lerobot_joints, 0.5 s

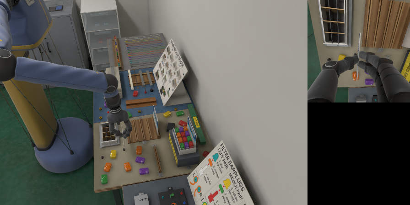R joints 79 69 -108 93 -58 -8 102, 682 -615 109, 8 -1 -100, 98 18 8, 0, tips 0 -11 176, 15 8 177, -15 8 177. Torso joints 919. Base. Camera 889 -1562 1188, -2 74 -67, 100 0 -3
{"j1.pos": 79.4, "j2.pos": 69.0, "j3.pos": -107.8, "j4.pos": 92.8, "j5.pos": -58.3, "j6.pos": -8.1, "j7.pos": 102.1, "grip.pos": 0, "thumb_x.pos": 0.0, "thumb_y.pos": -10.7, "thumb_z.pos": 175.5, "index_x.pos": 15.2, "index_y.pos": 8.0, "index_z.pos": 177.3, "middle_x.pos": -15.2, "middle_y.pos": 7.9, "middle_z.pos": 177.4, "t1.pos": 919.2, "forward.pos": 0.0, "left.pos": 0.0, "turn_left.pos": 0.0}

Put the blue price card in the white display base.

{"j1.pos": 75.1, "j2.pos": 76.0, "j3.pos": -107.9, "j4.pos": 109.5, "j5.pos": -55.6, "j6.pos": -16.3, "j7.pos": 108.7, "grip.pos": 0, "thumb_x.pos": 0.0, "thumb_y.pos": 12.4, "thumb_z.pos": 162.7, "index_x.pos": 15.2, "index_y.pos": -10.6, "index_z.pos": 168.2, "middle_x.pos": -15.2, "middle_y.pos": -10.7, "middle_z.pos": 168.2, "t1.pos": 919.3, "forward.pos": -0.1, "left.pos": 0.0, "turn_left.pos": 0.0}
